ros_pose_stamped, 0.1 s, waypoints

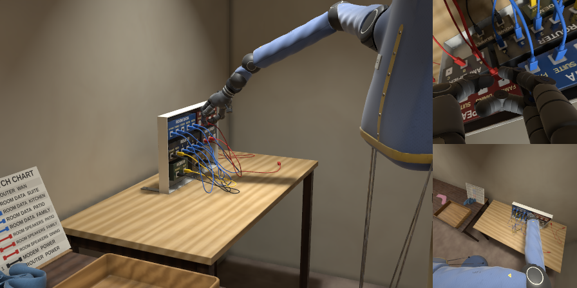R 636 -1012 1096, 58 -31 -75, 73 61 31, 0, tips 0 -30 165, 15 -3 169, -15 -25 119. Base. Camera 655 1443 1573, -3 -97 -23, -100 3 0
pose: {position: {x: 0.6363, y: -1.0121, z: 1.0956}, orientation: {x: 0.439, y: 0.827, z: -0.001, w: 0.351}}
gripper: {position: 0.0000}
thumb: {thumb_x: 0.0000, thumb_y: -0.0300, thumb_z: 0.1647}
index: {index_x: 0.0152, index_y: -0.0027, index_z: 0.1689}
middle: {middle_x: -0.0152, middle_y: -0.0254, middle_z: 0.1188}
base: {forward: 0.0000, left: 0.0000, turn_left: 0.000}

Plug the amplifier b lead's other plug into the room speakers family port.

pose: {position: {x: 0.6398, y: -1.0124, z: 1.0946}, orientation: {x: 0.455, y: 0.819, z: -0.007, w: 0.350}}
thumb: {thumb_x: 0.0000, thumb_y: -0.0176, thumb_z: 0.1609}
index: {index_x: 0.0152, index_y: -0.0235, index_z: 0.1532}
middle: {middle_x: -0.0152, middle_y: -0.0254, middle_z: 0.1186}
